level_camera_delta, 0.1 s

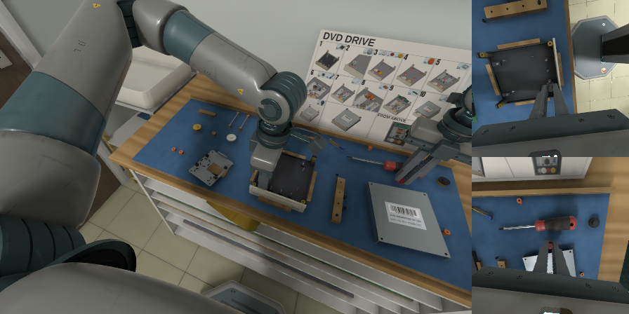R 449 461 312, 0 100 0, 83 0 -55, 10. L 74 463 297, 0 100 0, -41 0 -91, 15. Camera 510, 0 77 64, 100 0 0

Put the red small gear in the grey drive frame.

R474457498500512500490 L495471512500500500500
